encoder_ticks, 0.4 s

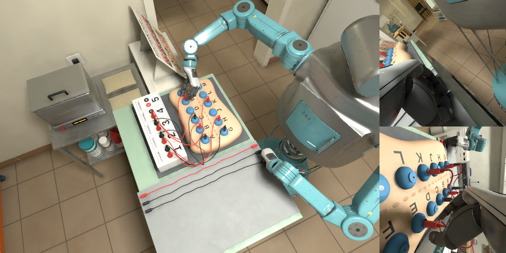R joints 96 94 -103 92 141 -54 -129, 444 -473 963, 60 2 -80, -2 100 1, 17, tips 15 25 124, 15 70 125, 6 43 74. L joints 50 25 -68 113 71 -72 -34, 312 -13 854, 0 0 -100, 32 95 0, 2, tips 18 -34 106, 18 -58 107, 6 -43 68. Torso joints 303. Base. Camera 757 87 1896, -22 -39 -89, -83 56 -3
3136,3115,881,3091,3656,1429,578,17,15,25,124,15,70,125,6,43,74,2621,2328,1275,3336,2852,1223,1662,2,18,-34,106,18,-58,107,6,-43,68,303,0,0,2048

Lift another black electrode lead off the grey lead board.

3163,3150,950,3126,3606,1367,665,17,15,24,124,15,69,125,6,44,73,2639,2325,1286,3353,2867,1204,1683,0,18,-36,104,19,-53,105,6,-44,68,303,0,0,2048
